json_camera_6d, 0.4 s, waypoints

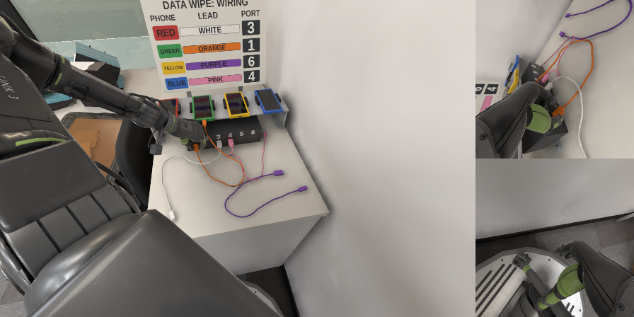R 190 802 663, -39 18 90, 71 68 17, 96, tips 15 -12 123, 21 106 124, 4 106 125, -13 107 122, -28 104 102. L -154 -44 701, -6 40 91, -98 13 -13, 3, tips 16 -36 124, 20 -63 125, 6 -44 72, -10 -40 64, -21 -39 58. Base. Head 37 50. Camera 1434, 0 -64 -77
{"right": {"position": [0.190, 0.802, 0.663], "rotation": [0.588, -0.708, 0.391, 0.710, 0.683, 0.169], "gripper": 0.096, "thumb": [0.015, -0.012, 0.123], "index": [0.021, 0.106, 0.124], "middle": [0.004, 0.106, 0.125], "ring": [-0.013, 0.107, 0.122], "little": [-0.028, 0.104, 0.102]}, "left": {"position": [-0.154, -0.044, 0.701], "rotation": [0.168, 0.907, -0.386, -0.984, 0.129, -0.126], "gripper": 0.003, "thumb": [0.016, -0.036, 0.124], "index": [0.020, -0.063, 0.125], "middle": [0.006, -0.044, 0.072], "ring": [-0.010, -0.040, 0.064], "little": [-0.021, -0.039, 0.058]}, "base": [0.000, 0.000, 0.000], "head": [0.639, 0.873]}

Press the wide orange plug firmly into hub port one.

{"right": {"position": [0.190, 0.802, 0.663], "rotation": [0.588, -0.708, 0.391, 0.711, 0.683, 0.169], "gripper": 0.096, "thumb": [0.015, -0.012, 0.123], "index": [0.021, 0.106, 0.124], "middle": [0.004, 0.106, 0.125], "ring": [-0.013, 0.107, 0.122], "little": [-0.028, 0.104, 0.102]}, "left": {"position": [-0.152, -0.043, 0.701], "rotation": [0.166, 0.906, -0.388, -0.984, 0.128, -0.122], "gripper": 0.000, "thumb": [0.019, -0.068, 0.107], "index": [0.022, -0.032, 0.110], "middle": [0.006, -0.044, 0.068], "ring": [-0.010, -0.040, 0.060], "little": [-0.020, -0.040, 0.055]}, "base": [0.000, 0.000, 0.000], "head": [0.638, 0.873]}
